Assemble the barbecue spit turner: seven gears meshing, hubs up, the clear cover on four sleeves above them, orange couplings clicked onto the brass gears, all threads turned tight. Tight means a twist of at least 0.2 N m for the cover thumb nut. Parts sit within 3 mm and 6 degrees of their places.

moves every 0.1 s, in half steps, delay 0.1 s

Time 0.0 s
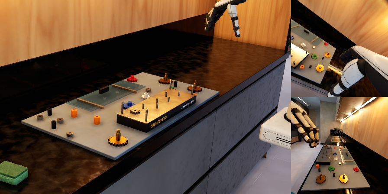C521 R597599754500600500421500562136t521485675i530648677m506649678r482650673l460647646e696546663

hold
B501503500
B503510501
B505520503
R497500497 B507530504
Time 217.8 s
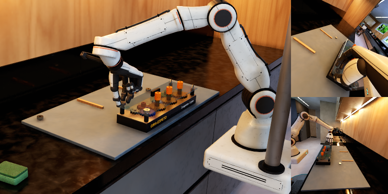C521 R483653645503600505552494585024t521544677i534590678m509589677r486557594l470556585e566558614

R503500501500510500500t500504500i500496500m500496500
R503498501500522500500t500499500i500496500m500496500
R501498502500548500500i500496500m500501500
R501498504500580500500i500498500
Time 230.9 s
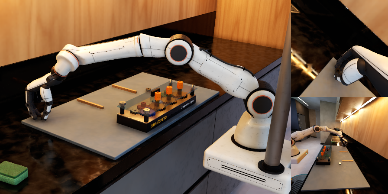C521 R400673644500600500408500540016t521546677i534583679m509584678r486558581l469559574e534592624

Rr500502498l500501498
R503496501
hold
R505486502r500502499
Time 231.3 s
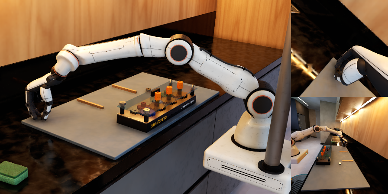C521 R400673644500600500408500540016t521546677i534583679m509584678r486560579l469560572e534592624

R508470503
R525456514501502502500
R555456532500508500500
R586462550498514501500
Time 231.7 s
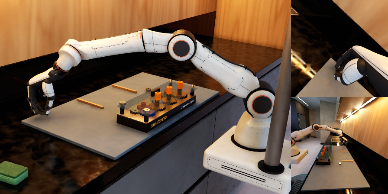C521 R405666648499600501410499543016t521546677i534583679m509584678r486561579l469560572e540583625

R607472559498518501500
R618478568499518498500t502514496i498491497m500494498
R619480570501518497500t502516496i498490497
R622480571500520496500
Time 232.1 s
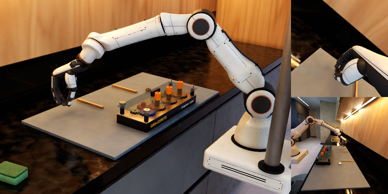C521 R429660662498600500416498554016t521546677i534583679m509584678r486561579l469560572e558564627

R621482569500520496500m500493497
R620482572500520496500i497489497
R620482572500520496500
R622480571500520496500
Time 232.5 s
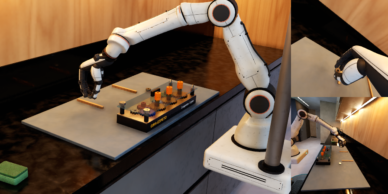C521 R454657677498600500425498566016t521546677i534583679m509584678r486561579l469560572e575554628

R618480568500518496500
R619480570500518496500
R617482570501520497500
R617482570501520497500
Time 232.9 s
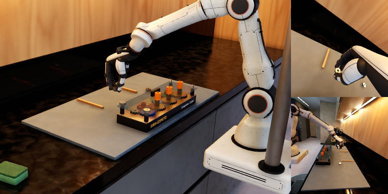C521 R479653691498600500435498576016t521546677i534583679m509584678r486561579l469560572e591548626

R620480572500520496500
R622480571500520496500
R622480571500520496500
R617480570500518496500
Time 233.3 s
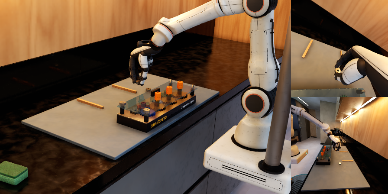C521 R505649706498600500447499585016t521546677i534583679m509584678r486561579l469560572e604545622

R617480570501520497500
R614480567501520497500
R605482560501518497500
R581486548500514496500
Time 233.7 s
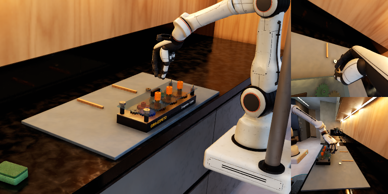C521 R529645721498600500459499591016t521546677i534583679m509584678r486561579l469560572e611544618

R557490536500510496500
R535494523
R514496509
hold
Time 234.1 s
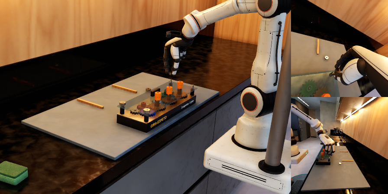C521 R537644726499600500463500593016t521546677i534583679m509584678r486561579l469560572e612544617

R500498500t502512497i498492497m499496499
hold
hold
Rm500496498
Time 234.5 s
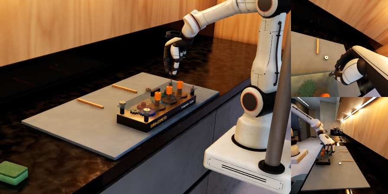C521 R537644726500600500463500593016t521546677i534583679m508584678r486561579l469560572e611544617

R500500500
hold
hold
hold
R499510498
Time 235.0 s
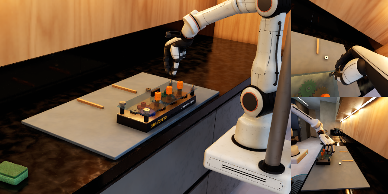C521 R537644726500600500463500593016t521546677i534583679m509584678r486561579l469560572e611544618

R499522496
R499524498
R500518500
R501514502
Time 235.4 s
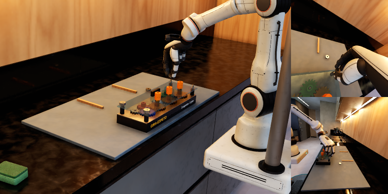C521 R537648726500600500463500593016t521546677i534583679m509584678r486561579l469560572e610545619

R503512503
R503514501
R501518497
R499512498
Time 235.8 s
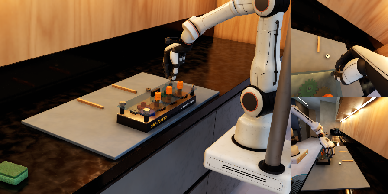C521 R537652726500600500463500593016t521546677i534583679m509584678r486561579l469560572e609545621

hold
Rt502513496
Rt502515496i499491497m500495498
R501500497500504500500t502518494i498489496m500494497r499500500
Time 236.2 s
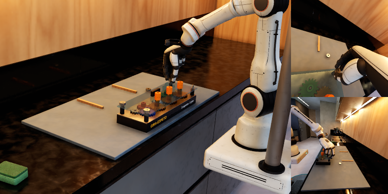C521 R537653726500600500463500593016t521546677i534583679m509584678r486561579l469560572e609545621

R501500497500518500500t502519494m500493497
R499500498500534500500i498488496
R499500498500548500500t503518495
R500500500500562500500
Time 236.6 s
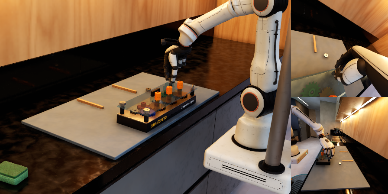C521 R537653726499600500485500599015t519547676i535582679m509584678r485561579l469560572e608545622

R500500500501570497500
R498500501501584497500
R498500501499594498500
R499500503499598498500
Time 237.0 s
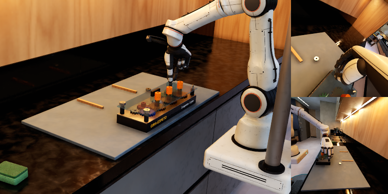C521 R537653726499600501545499589015t519546677i535582679m509584678r485561579l469560572e597547629

R499500503499598498500t505519494
R499500503497602499500
R499500503497608499500
R501500502497612499500
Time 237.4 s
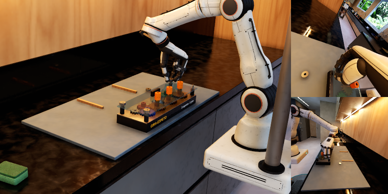C521 R537653726500600502595499532015t519546676i535582678m509584678r485561579l469560572e580555644

R501500504497610499500
R501500504498612501500
R503500503499614503500t506519495
R503500503497614503500
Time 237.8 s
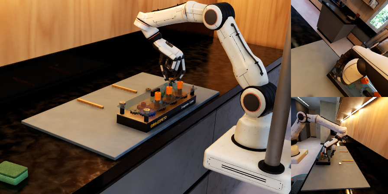C521 R537653726501600501587499451015t520547676i535582679m509585678r485561579l469560572e572568661

R503498503497608503500
R503500501499598503500t504512497i498492497m500495498
R503498501499578503500t500503499i499498499m500499499
R503498501499548503500t499499500i500501500m500501500
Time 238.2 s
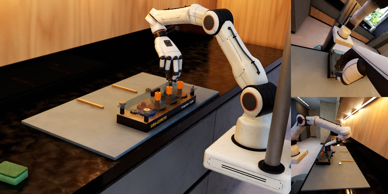C521 R537653726502600500534499406016t520547677i535583679m509585678r485561579l469560572e576573670

R503498501499502503500t499498500m500501500
R502498499499458503500t500498500i500501500m500501500
R500500500501424502500t501497500i500502500m500502500
R500498500501404502500t501494500i500508499m500506500r500499502l500499502
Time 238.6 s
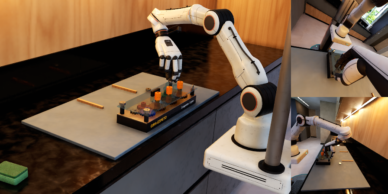C521 R537653727500600499555499416021t519544677i535586679m509588678r485561579l469560572e574573669

R499496498502394499500t501497500i499509499m500506500r501495505l501497507
R500498496501388497500t501499500i499506499m500505499r500497509l501498505
R500496496501384497500i499501500m500500499r500499505l501498508
R501496497501384497500t501500500m500498500r500500504
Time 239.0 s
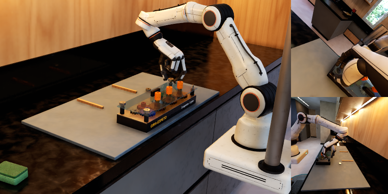C521 R537653727500600499599500483031t520541677i534593678m509594678r486557587l469557578e574564655

R501496497504386499500t501500500r500500503l501499506
R500496496502390499500
R500494496502396499500r500500503
R500496496503398501500r500500503
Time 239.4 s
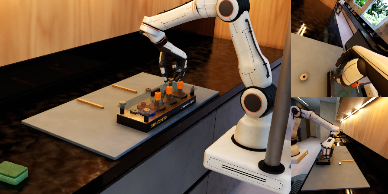C521 R537653727501600499579499562029t521541677i534592678m509592678r486557590l470556584e586552639

R500496496503400501500r500500503
R502496495503402501500r500500503
R503496497501406504500t500504500i500495500m500495500
R505496496501418504500t500505500
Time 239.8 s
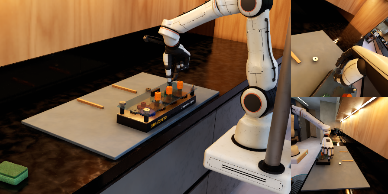C521 R537653726501600499517500599028t521542677i534591678m509591678r486557594l470556584e602546626

R503496497501428504500t500505500i500495500m500495500
R501498497501438504500t500501500i500499500m500499500
R503496501501448504500t501506498i499497499m500497498r500500498l500500499
R503496501503474503500t501512496i499494498m500494497r500500496l501500496
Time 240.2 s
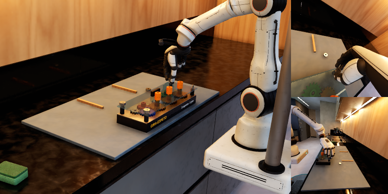C521 R537653726501600500470501595020t522546677i534587678m509587678r486557594l470556584e608545621

R502496499503512501500t501517495i499492498m500492497r500500496
R500498500501540502500t500515495i499494498r500500496l501501496
R501498502501556502500t500514496r500500496l501501496
R501496502500566500500t501515496m499492497r500500496
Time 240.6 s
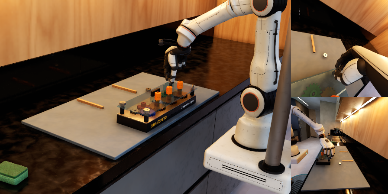C521 R537653725500600500492500600016t521548676i534585677m509586678r486557588l470557579e607545622

R501496502500580500500i499494498r500501496l500501497
R501498502499592498500r500501496l500501497
R499496503499598498500m500493497r500501496l500501497
R500496504499598498500
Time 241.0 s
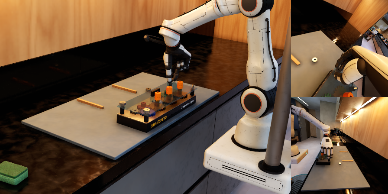C521 R537653726499600501554500584016t521547676i534584677m508585677r486558583l470558575e595548631

R501498504499600498500r499501497l500501497
R501498502497604497500
R503498501497608499500
R503498503497614499500t503514496i499496499m500494498r500502499
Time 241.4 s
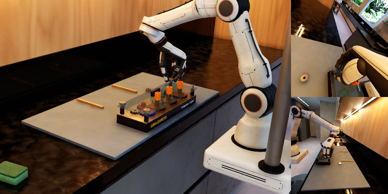C521 R537653726500600502598499522016t520547676i534584677m509585677r486558580l469559572e578557646

R503498503497614499500
R503498501496614501500
R504498500497616503500t503513496i499496499m500494497r499502499
R504498500499610503500t502511496
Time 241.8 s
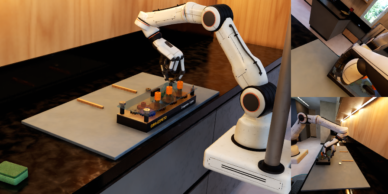C521 R537653726501600501580499440016t521547676i534584677m509586678r486560580l469559572e572570664

R503498501499602503500t502509497i499497499m500495498
R502496499497584503500t501504499i500499499m500498499r500499500
R504496499497564503500t500499501i500500499m500500501
R502496499500538504500t500499500i500501500m500501500
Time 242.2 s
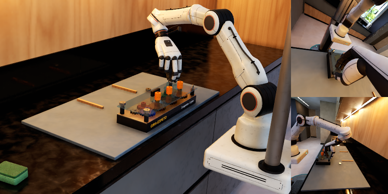C521 R537653726502600499528499404018t521547676i534585677m509587678r486560580l469559572e577574671

Rt500498500i500502500m500502500
Rt500498499i500502500m500502499
Rt500496500i500504500m500504500
Ri500504500m500503500
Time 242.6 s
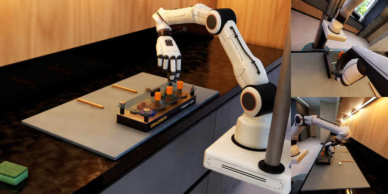C521 R537653727501600500523499403023t521544676i534588677m509590678r486560580l469559572e578573671

R501498497500498500500i500502500r500500502l500499501
R501498497500482500500i500501501r500500505l501498505
R501500497500462500500r501499505l501496506
R499500498500436500500r501498510l500498507
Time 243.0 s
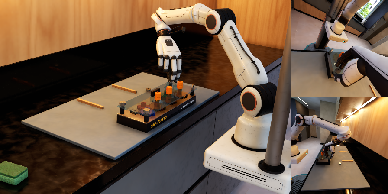C521 R537653727500600500536500407028t521542676i534591678m509592678r486559584l469557576e577573670

R499500498500410500500i499501500r500498507
R499498496501396497500r499499506l501500503
R500498496501390497500r499500503l501500502
R499496496501384497500r500500503l501500502
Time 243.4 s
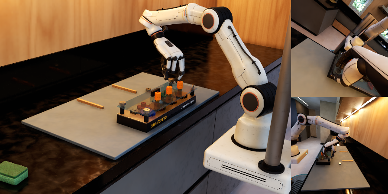C521 R537653727500600499589500455028t521542676i533592678m509592678r486557592l470555581e572568661

R500496496501384497500r500500502l500500503
R500496496504384499500
R500496496504388499500
R499496496502392499500
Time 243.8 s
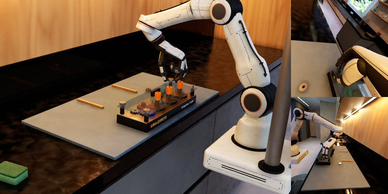C521 R537653726501600500592500538028t521542676i533592678m509592678r486557594l469555584e581555644

R501496497502398499500
R501496497503400501500
R502496495503402501500
R502496495501404502500t501501501i500497500m500497500
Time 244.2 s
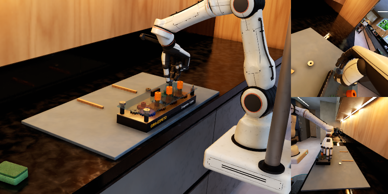C521 R537653726502600500540500591028t521542676i533592678m509592678r486557594l469555584e597547630

R503496497501414504500t501504501i500495500m500495500
R503496497501424504500i500494500m500495500
R503498497501434504500t500502500i500499500m500499500
R502498499501444504500t500506498i500497499m500497499r500500499
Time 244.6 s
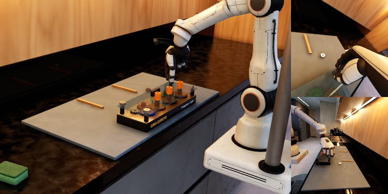C521 R537653725502600500483501598021t522545677i533587678m509587678r486557594l469555584e607545622

R503496501501462504500t501512496i499494498m500494497r500500496l501501497
R503496501501496504500t501518494i499491497m499491496l501501496
R500496500501528502500r500500496
R500496500501548502500t500514496i499494498m500494498r500500496l501501496
